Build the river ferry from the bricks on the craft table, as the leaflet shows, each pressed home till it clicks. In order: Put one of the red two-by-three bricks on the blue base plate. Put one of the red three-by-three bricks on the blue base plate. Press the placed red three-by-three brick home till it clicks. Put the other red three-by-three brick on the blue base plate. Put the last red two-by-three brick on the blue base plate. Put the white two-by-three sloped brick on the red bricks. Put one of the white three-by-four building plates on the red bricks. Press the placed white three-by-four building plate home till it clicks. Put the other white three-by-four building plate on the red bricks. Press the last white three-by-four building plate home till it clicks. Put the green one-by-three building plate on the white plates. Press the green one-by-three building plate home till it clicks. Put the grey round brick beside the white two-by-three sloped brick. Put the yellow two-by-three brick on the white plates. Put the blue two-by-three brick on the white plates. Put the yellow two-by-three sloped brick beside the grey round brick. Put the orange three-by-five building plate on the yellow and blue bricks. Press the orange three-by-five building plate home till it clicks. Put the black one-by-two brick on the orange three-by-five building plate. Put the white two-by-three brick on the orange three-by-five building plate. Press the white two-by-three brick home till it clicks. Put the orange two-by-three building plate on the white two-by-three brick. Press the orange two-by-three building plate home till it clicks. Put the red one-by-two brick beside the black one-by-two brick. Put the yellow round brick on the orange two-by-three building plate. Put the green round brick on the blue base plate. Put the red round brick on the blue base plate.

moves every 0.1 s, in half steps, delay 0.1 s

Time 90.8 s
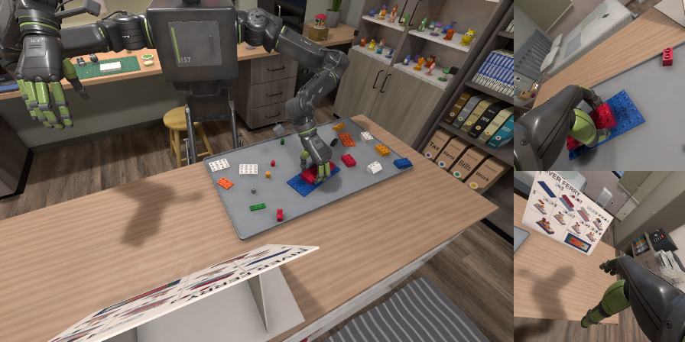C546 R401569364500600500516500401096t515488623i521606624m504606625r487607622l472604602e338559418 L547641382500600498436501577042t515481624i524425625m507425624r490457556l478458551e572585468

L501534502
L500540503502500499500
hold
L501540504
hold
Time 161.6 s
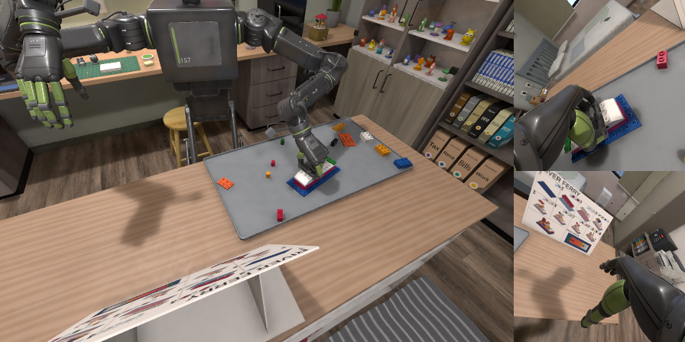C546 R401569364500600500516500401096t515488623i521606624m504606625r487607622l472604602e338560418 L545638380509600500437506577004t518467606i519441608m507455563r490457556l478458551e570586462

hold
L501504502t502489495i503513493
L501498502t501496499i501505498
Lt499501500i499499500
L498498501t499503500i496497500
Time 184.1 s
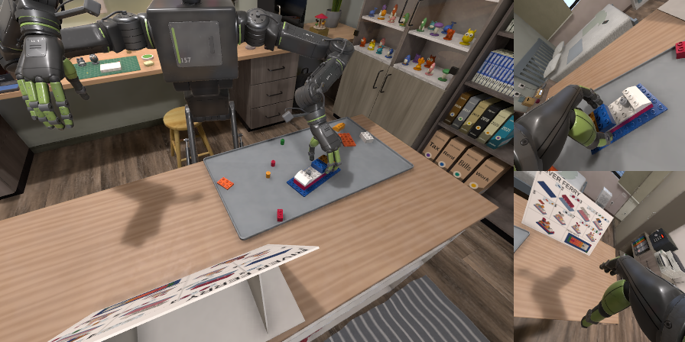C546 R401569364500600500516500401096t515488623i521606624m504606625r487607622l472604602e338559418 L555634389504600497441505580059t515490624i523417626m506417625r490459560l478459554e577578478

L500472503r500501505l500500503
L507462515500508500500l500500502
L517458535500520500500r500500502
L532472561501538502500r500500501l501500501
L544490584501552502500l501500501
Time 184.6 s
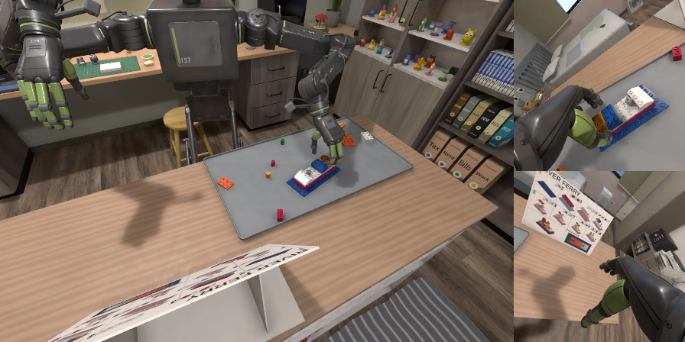C546 R401570363500600500516500401096t515488623i521606624m504606625r487607622l472604602e338559418 L557626394503600496450505586058t515490624i523417626m506417625r490460565l478461558e580570489

L547498595501556502500
L545498592502556503500
L541496580501550502500
L538496567500542500500e482458562
L534498562501538502500e483474551
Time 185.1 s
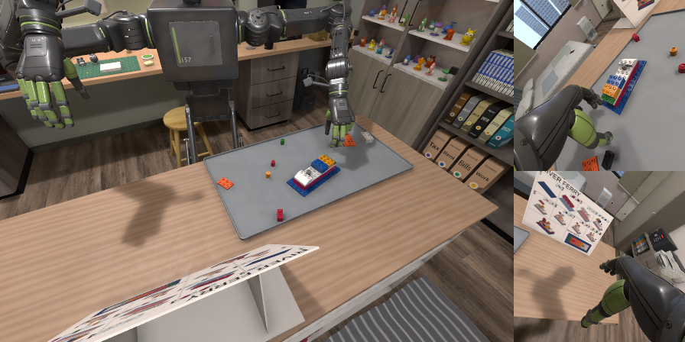C546 R401569364500600500516500401096t515488623i521606624m504606625r487607622l472604602e338559418 L569626417501600497496503600058t515490624i523417626m506417625r490460566l479460559e577553515

L533498560501538502500e484486545
L534498565502540499500e484500542
L533498566502542499500e486516538
L536498573503546500500e486520538
L541500587503554500500
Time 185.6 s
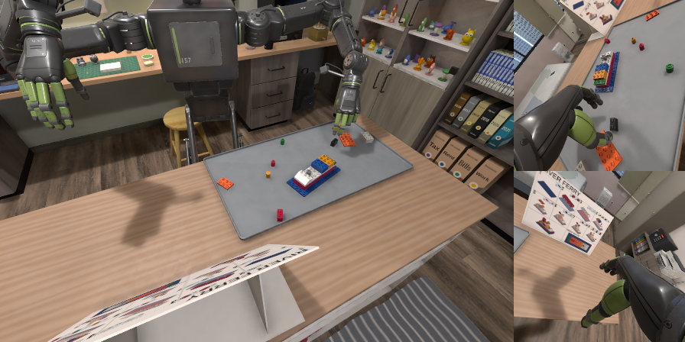C546 R401569364500600500516500401096t515488623i521606624m504606625r487607622l472604602e338560418 L579626434500600498533501595058t515490624i523417626m506417625r490460566l479460559e573553527

L546508593501560502500
L545522592500560500500
L535532572502546499500
L520534543502528499500
L508528517502514499500
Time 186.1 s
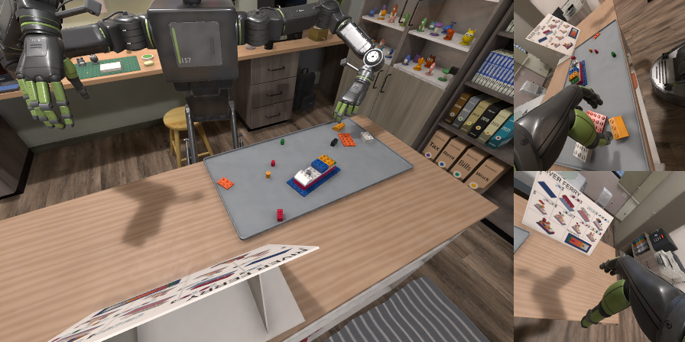C546 R401569364500600500516500401096t515488623i521606624m504606625r487607622l472604602e338560418 L590631456500600499572501570058t515490624i523417626m506417625r490460566l479460559e572557528

L502518506
L498508501
L498504501
hold
hold
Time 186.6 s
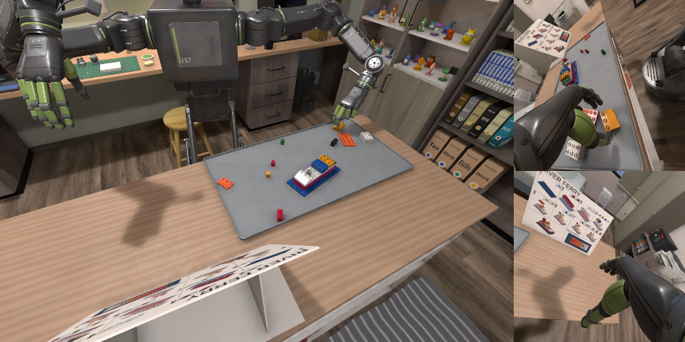C546 R401569364500600500516500401096t515488623i521606624m504606625r487607622l472604602e338560418 L591636458500600499575501567058t515490624i523417626m506417625r490460566l479460559e573557527

L497500500
L497510500
L497522502
L498528501
L498528501
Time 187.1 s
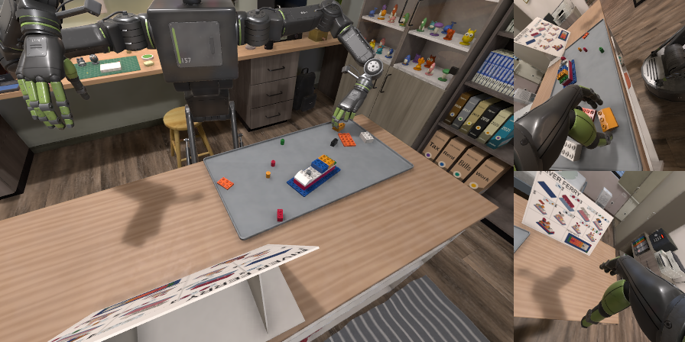C546 R401569364500600500516500401096t515488623i521606624m504606625r487607622l472604602e338560418 L591640458500600499574500567058t515490624i523417626m506417625r490460566l479460559e574558526

L497520500
L497512500t500493501i500506500m500506501
L498506501t500487501i500512500m500512501
Lt500488500i500512500m500512500
L500502503i500505500m500506500
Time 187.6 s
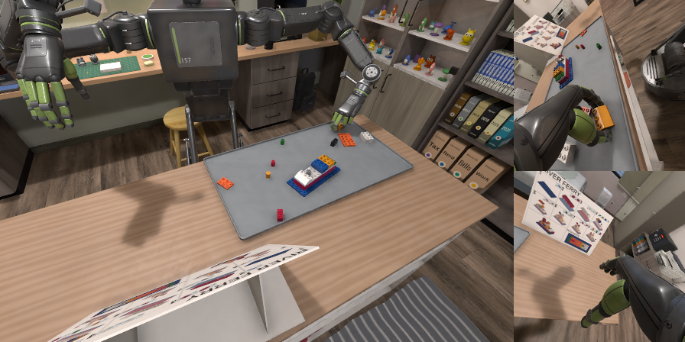C546 R401569364500600500516500401096t515488623i521606624m504606625r487607622l472604602e338560418 L591644458500600499574501567045t515484625i524425626m506424626r490460566l479460559e574559524

Lt500494499i500503499m500503499
Lt501482496i499509498m500509497r500500498l500500499
Lt502470492i499515496m500515495r500500497l500500497
Lt503466490i498517496m499516495
Lt503465490i498517496m499516495r500500497l501499498
L497498500t503466490r500500497l501499498
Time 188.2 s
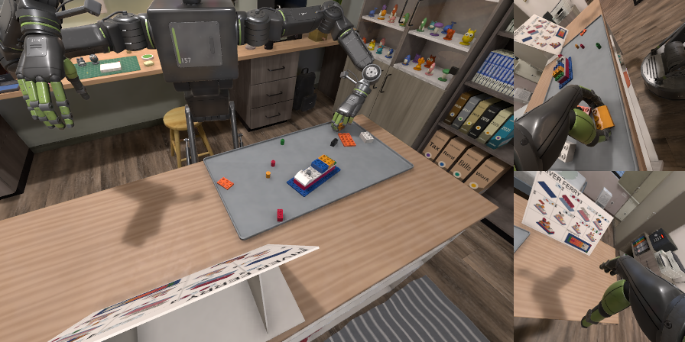C546 R401569364500600500516500401096t515488623i521606624m504606625r487607622l472604602e338560418 L591644458500600499574500567042t515483624i523426625m506426625r490460563l479460556e574559524

L497488500l501499498
L498472497500498500500m500516495r500500497l500500498
L492452489500492500500
L482436473500486500500i499518496r500499497l500500498
L468434449501470502500
